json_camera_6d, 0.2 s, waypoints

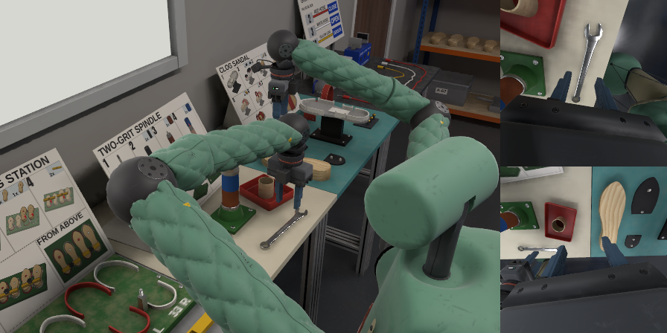R 88 -148 1460, -1 86 50, 33 -47 82, 66. L 102 91 1332, -1 86 50, 83 29 -48, 44. Camera 1681, 1 -86 -50
{"right": {"position": [0.088, -0.148, 1.460], "rotation": [-0.944, -0.170, 0.282, 0.330, -0.473, 0.817], "gripper": 0.066}, "left": {"position": [0.102, 0.091, 1.332], "rotation": [0.565, -0.413, 0.714, 0.825, 0.290, -0.485], "gripper": 0.044}}

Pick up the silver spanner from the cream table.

{"right": {"position": [0.089, -0.148, 1.459], "rotation": [-0.944, -0.171, 0.282, 0.330, -0.473, 0.817], "gripper": 0.066}, "left": {"position": [0.102, 0.092, 1.333], "rotation": [0.564, -0.413, 0.715, 0.826, 0.290, -0.483], "gripper": 0.044}}
